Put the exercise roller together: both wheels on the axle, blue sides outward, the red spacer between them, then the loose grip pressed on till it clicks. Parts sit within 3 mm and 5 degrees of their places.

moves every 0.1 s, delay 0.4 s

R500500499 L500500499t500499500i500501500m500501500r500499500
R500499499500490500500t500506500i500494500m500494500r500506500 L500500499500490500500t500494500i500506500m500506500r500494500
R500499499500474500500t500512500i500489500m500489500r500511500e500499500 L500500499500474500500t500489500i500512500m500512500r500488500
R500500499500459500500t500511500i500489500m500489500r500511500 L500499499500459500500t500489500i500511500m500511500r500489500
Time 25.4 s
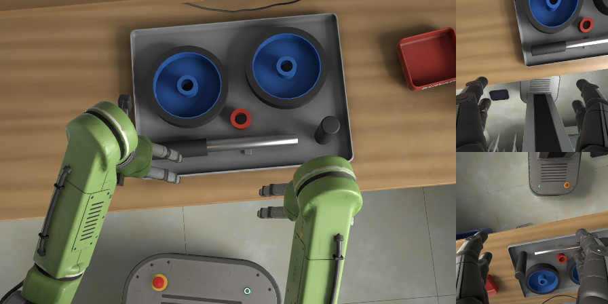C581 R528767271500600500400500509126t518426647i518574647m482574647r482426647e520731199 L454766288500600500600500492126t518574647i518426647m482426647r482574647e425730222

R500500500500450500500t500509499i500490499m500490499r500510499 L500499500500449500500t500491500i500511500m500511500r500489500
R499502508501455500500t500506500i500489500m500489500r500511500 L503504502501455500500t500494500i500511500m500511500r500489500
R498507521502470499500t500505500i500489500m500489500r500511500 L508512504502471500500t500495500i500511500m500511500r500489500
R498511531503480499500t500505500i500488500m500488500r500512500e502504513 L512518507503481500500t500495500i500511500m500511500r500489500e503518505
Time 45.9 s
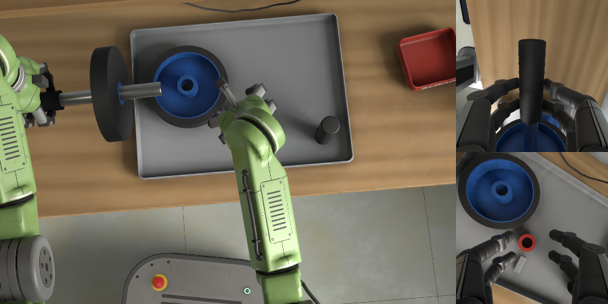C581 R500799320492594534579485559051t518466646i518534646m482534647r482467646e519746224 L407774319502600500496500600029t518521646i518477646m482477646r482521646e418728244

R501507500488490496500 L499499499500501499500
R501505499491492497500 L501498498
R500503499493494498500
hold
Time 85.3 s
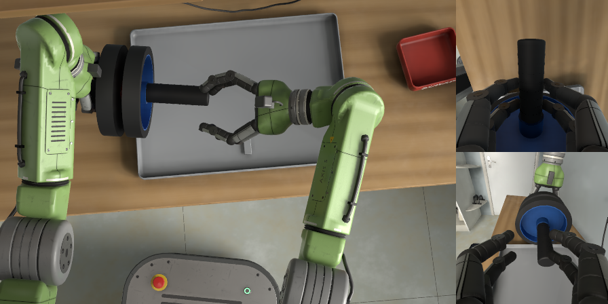C581 R493769314409541507501486599051t519466647i518534647m482533647r482467647e529745235 L437784329495600499508501600028t519520646i518476646m482477646r482521646e428732252

R499499498 L504519500
L501511499
L499504498
hold
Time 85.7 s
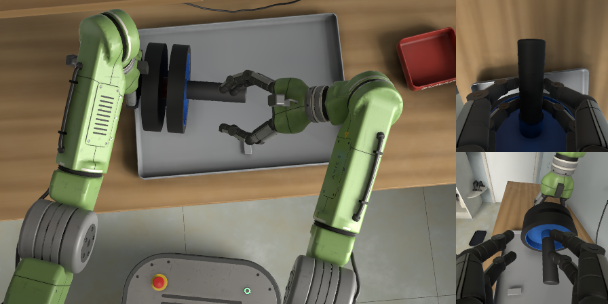C581 R496769313412547506499486599051t519466647i518534647m482533647r482467647e530743235 L447795331493600500508501600028t519520646i518476646m482477646r482521646e433738256

hold
hold
hold
L500498499
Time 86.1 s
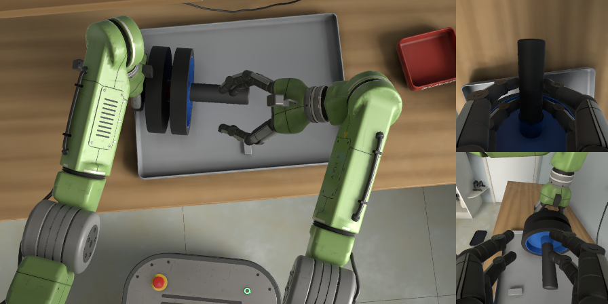C581 R496769313412547506499486599051t519466647i518534647m482533647r482467647e529742235 L447798331494600500508500600028t519520646i518476646m482477646r482521646e433739256

L499498499
R499499498 L499499499
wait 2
L500498499
R500499499
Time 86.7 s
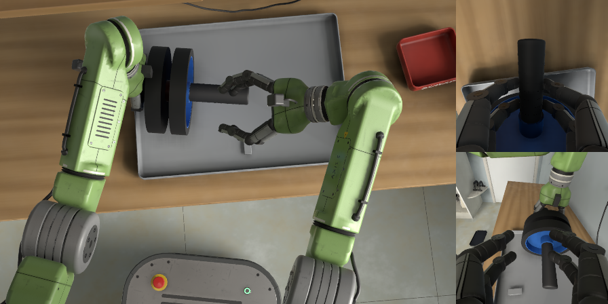C581 R496769313412547506499486599051t519466647i518534647m482533647r482467647e529742235 L447798331494600500508500600028t519520646i518476646m482477646r482521646e432739256

L500500499500501500500t500480492i500529488m500529488r500473488
Lt499500500i500501500m500501500r500499500
Lt500501500i500499500m500499500r500501500
Lt500501500m500499500r500501500
Lt500501500i500499500m500499500r500501500
Lt500502500i500499500m500499500r500502500
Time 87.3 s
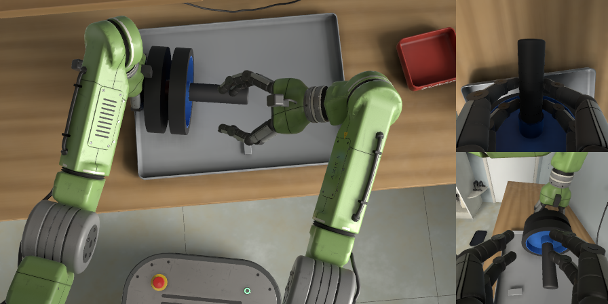C581 R496769313412547506499486599051t519466647i518534647m482533647r482467647e529742235 L447798331494600500509500600031t519522646i518475646m482476647r482522646e433739256

Lt500509500i500492500m500493499r500508500
Lt500510500i500491500m500491499r500509500
Lt500507500i500495500m500492499
Lm500497500r500504500
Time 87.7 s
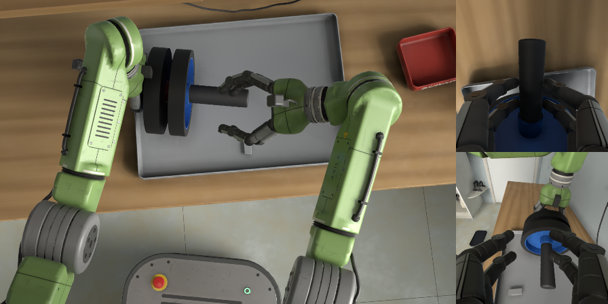C581 R496769313412547506499486599051t519466647i518534647m482533647r482467647e529742235 L447798331494600500509500600035t518524646i518473646m482473647r482524646e432739256

L499495499m500500501
L499488499
L499479499m500501500
L497470499
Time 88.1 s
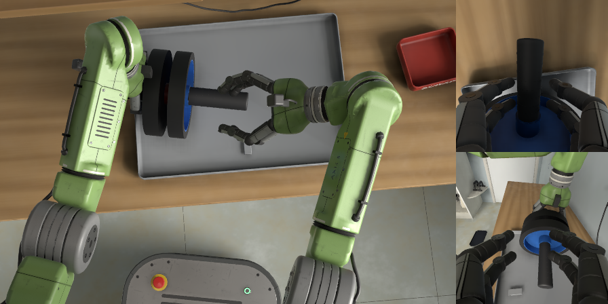C581 R496769313412547506499486599051t519466647i518534647m482533647r482467647e529742235 L447798331494600500509500600052t518533646i518466646m482465646r482533646e432739256

L494464499
L490463500
L489469500
L491476500
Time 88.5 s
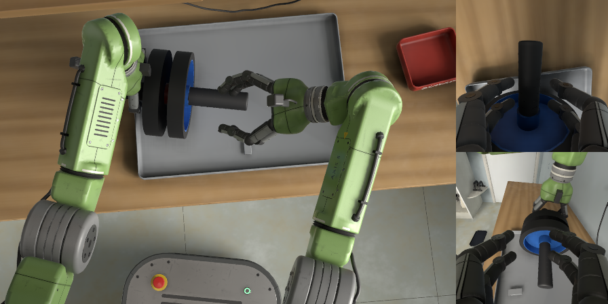C581 R496769313412547506499486599051t519466647i518534647m482533647r482467647e529742235 L447792331494600500509500600052t518534646i518466646m482466647r482534646e432736256

L494485499
hold
hold
hold
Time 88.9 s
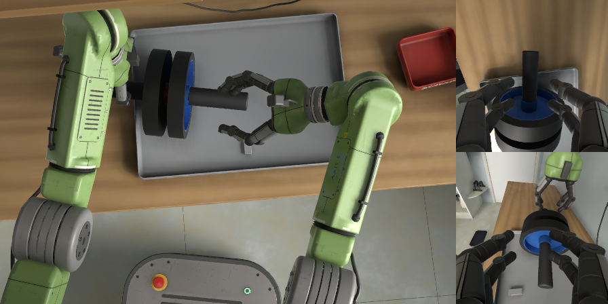C581 R496769313412547506499486599051t519466647i518534647m482533647r482467647e529742235 L442777332495600500509500600052t518534646i518466646m482466646r482534646e431730257

hold
hold
hold
hold
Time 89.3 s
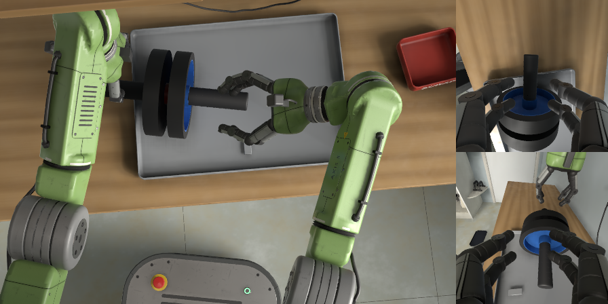C581 R496769313412547506499486599051t519466647i518534647m482533647r482467647e529742235 L442776332495600500509500600052t518534646i518466646m482466646r482534646e431729257

hold
hold
hold
hold
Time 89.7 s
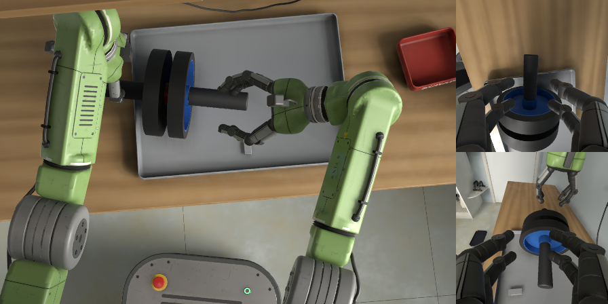C581 R496769313412547506499486599051t519466647i518534647m482533647r482467647e529742235 L442776332494600500509500600052t518534646i518466646m482466646r482534646e431729257

hold
hold
hold
hold
